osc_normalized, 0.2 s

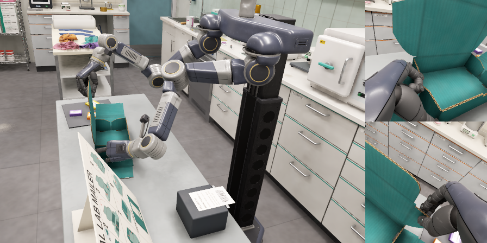R 635 -141 1027, -8 25 -97, 99 14 -5, 0, tips 16 37 124, 23 49 125, 7 49 124, -10 43 56, -22 42 51. L 561 87 890, -9 -75 -65, -98 19 -8, 85, tips 15 12 122, 21 -42 64, -3 -134 118, -10 -38 59, -24 -74 109. Base. Camera 692 1060 1519, -33 -83 -46, -94 34 7

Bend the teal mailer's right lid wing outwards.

[0.000, 0.000, 0.000, 0.000, 0.000, 0.000, 1.00, -0.006, -0.128, 0.048, 0.023, 0.080, 0.032, 0.005, 0.057, 0.027, 0.000, 0.000, 0.000, 0.000, 0.000, 0.000, 0.000, 0.000, 0.000, 0.000, 0.000, 0.000, -0.47, 0.000, 0.000, 0.000, 0.000, 0.000, 0.000, 0.000, 0.000, 0.000, 0.000, 0.000, 0.000, 0.000, 0.000, 0.000, 0.000, 0.000, 0.000]
